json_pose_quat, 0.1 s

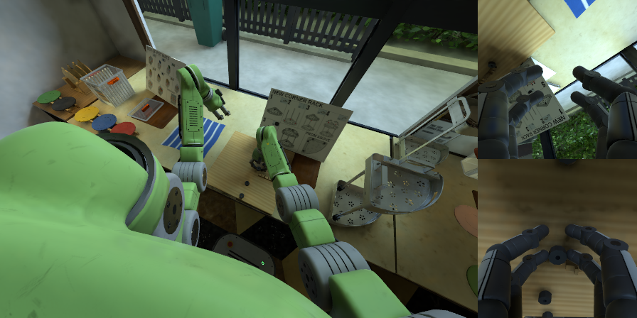R 534 124 31, 0 0 -100, 6 -100 0, 18, tips 19 -17 147, 18 17 147, -18 19 147, -18 -19 147. L 591 368 284, 53 -7 -84, 58 76 30, 35, tips 18 26 146, 18 -26 146, -18 -26 146, -18 26 146. Base. Camera 96 33 794, 47 24 -85, 45 -89 0
{"right": {"position": [0.534, 0.124, 0.031], "rotation": [0.001, -1.000, -0.030, -0.002], "gripper": 0.018, "thumb": [0.019, -0.017, 0.147], "index": [0.018, 0.017, 0.147], "middle": [-0.018, 0.019, 0.147], "ring": [-0.018, -0.019, 0.147]}, "left": {"position": [0.591, 0.368, 0.284], "rotation": [0.273, 0.343, 0.897, 0.065], "gripper": 0.035, "thumb": [0.018, 0.026, 0.146], "index": [0.018, -0.026, 0.146], "middle": [-0.018, -0.026, 0.146], "ring": [-0.018, 0.026, 0.146]}, "base": [0.000, 0.000, 0.000]}

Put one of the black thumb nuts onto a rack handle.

{"right": {"position": [0.536, 0.122, 0.060], "rotation": [0.006, -1.000, -0.017, -0.004], "gripper": 0.019, "index": [0.018, 0.018, 0.147], "middle": [-0.018, 0.016, 0.146], "ring": [-0.018, -0.016, 0.146]}}
